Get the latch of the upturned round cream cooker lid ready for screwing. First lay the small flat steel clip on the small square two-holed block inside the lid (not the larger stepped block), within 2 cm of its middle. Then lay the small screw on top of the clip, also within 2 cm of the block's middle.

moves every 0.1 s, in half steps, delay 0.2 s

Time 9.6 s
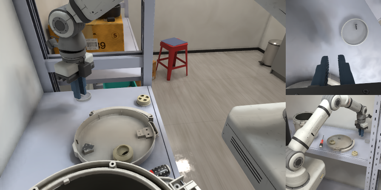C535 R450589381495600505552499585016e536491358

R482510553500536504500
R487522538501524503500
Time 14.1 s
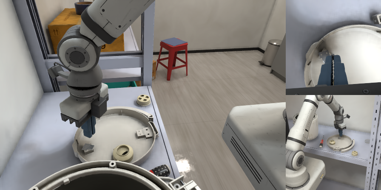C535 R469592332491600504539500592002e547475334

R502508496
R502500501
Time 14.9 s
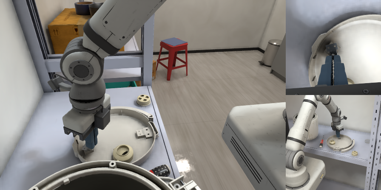C535 R470596330492600503537500593002e545477333

hold
hold
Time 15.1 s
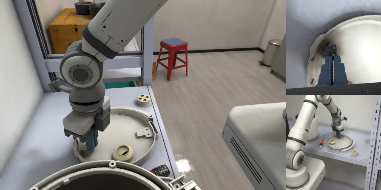C535 R470597330492600503537500593002e544477333

R500500500501500503512
R500496500
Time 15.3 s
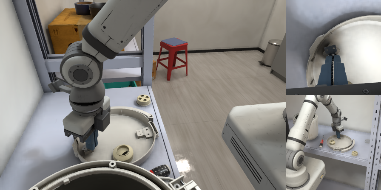C535 R470597331492600503537500593002e544477333

R500484500
R500468500500500500540
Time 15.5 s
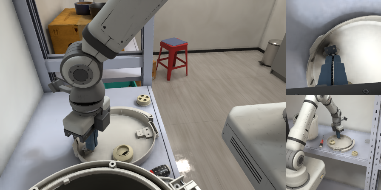C535 R470597331491600504537500593009e545477333

R504452500500500504540
R512440499499500511540
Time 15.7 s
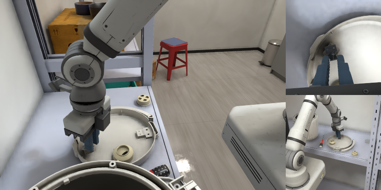C535 R469595331491600504537500593018e546475333

R526432501499500517540
R540430503499500522540
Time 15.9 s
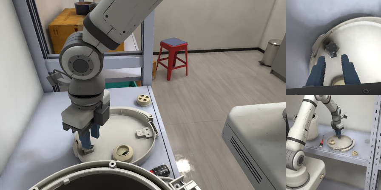C535 R470589330489599504537501593036e551471333

R551434504498500523540
R554442503499500522540
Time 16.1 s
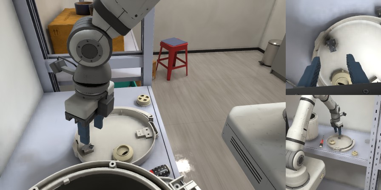C535 R474580331480598503537504593059e559464334

R547454502499500517540
R537464502499500513533
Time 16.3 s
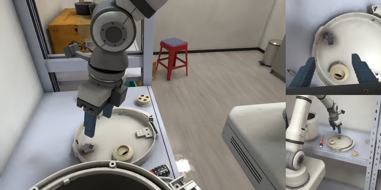C535 R480574331471596503536508593077e569458335

R522480501
R508494502
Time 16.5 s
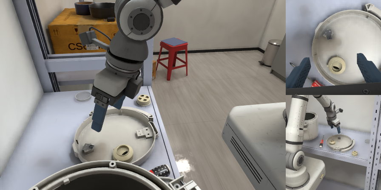C535 R484570331467594502536511593095e575455335

hold
hold
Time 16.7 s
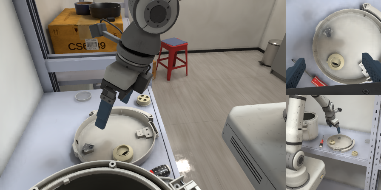C535 R485569331466594502536511593110e577454336

hold
hold
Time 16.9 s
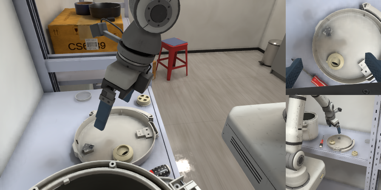C535 R485569331466594502536511593110e577454336

hold
hold
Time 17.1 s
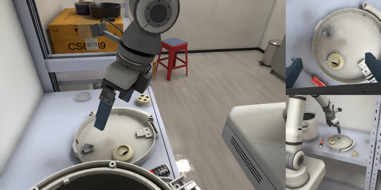C535 R485569331466594502536511593110e577454336

hold
hold
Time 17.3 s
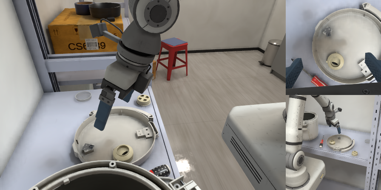C535 R485569331466594502536511593110e577454336

hold
hold
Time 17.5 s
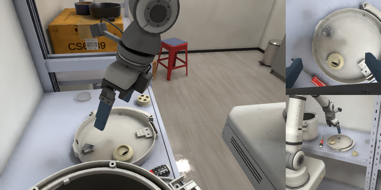C535 R485569331466594502536511593110e577454336

hold
hold
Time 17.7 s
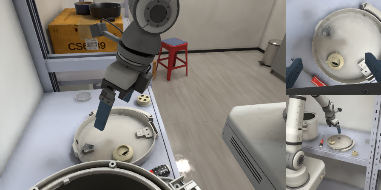C535 R485569331466594502536511593110e577454336

done
